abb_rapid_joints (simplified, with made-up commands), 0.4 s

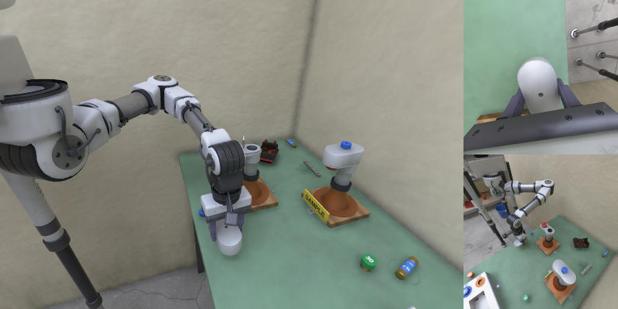R joints -52 92 99 137 -85 -82 7, 554 -91 55, 1 0 -100, -100 5 -1, 59. Torso joints 690. Base. Camera 398 -452 519, 36 78 -51, 91 -41 2
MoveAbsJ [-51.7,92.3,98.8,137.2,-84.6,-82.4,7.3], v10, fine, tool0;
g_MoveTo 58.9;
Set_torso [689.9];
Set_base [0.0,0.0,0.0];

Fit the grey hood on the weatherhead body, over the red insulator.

MoveAbsJ [-58.8,98.9,85.2,133.3,-99.4,-87.4,-2.7], v300, fine, tool0;
g_MoveTo 48.8;
Set_torso [687.6];
Set_base [-0.1,0.1,0.0];
